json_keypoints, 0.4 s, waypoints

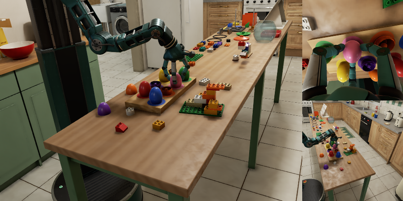R 429 294 62, 1 1 -100, -31 -95 -1, 43, tips 0 -30 151, 25 15 151, -26 15 151. Base. Camera 1286 -474 487, -74 53 -41, 61 79 -8
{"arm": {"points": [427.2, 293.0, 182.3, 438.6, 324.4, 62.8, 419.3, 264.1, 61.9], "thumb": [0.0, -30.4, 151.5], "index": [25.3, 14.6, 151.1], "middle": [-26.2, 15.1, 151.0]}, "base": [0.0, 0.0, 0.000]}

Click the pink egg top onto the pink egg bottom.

{"arm": {"points": [427.0, 292.8, 188.7, 434.6, 315.7, 68.7, 419.8, 269.6, 68.8], "thumb": [0.0, -11.5, 144.2], "index": [0.4, 0.6, 138.6], "middle": [-2.1, 1.1, 139.6]}}
